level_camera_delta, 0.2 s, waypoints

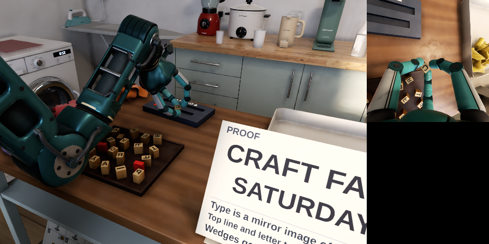R -6 293 644, 50 83 23, 52 -7 -85, 18, tips 0 -19 152, 10 6 149, -18 10 153. Base. Camera 406, 1 47 88, 100 -2 0

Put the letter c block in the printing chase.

R525480553504526499485t500505498i500500500m508495496 B500500500
